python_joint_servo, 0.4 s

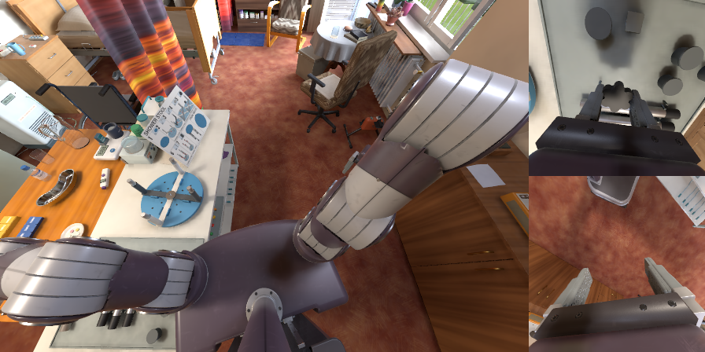R joints 58 -3 16 124 -1 43 0, 202 -417 396, -1 0 -100, 85 53 -1, 94. L joints 69 20 77 81 -12 2 15, 151 428 94, -1 1 -100, -95 32 1, 46. Torso joints 867. Base. Camera 4 -16 926, 48 -14 -87, -27 -96 0
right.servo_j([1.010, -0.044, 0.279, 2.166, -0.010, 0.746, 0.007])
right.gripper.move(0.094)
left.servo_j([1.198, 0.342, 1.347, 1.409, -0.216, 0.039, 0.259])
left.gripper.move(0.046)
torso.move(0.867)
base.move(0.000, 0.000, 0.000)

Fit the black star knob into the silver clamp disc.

right.servo_j([1.010, -0.038, 0.275, 2.170, -0.010, 0.741, 0.007])
left.servo_j([0.824, 0.134, 1.392, 1.531, -0.035, 0.076, 0.777])
left.gripper.move(0.036)
torso.move(0.869)
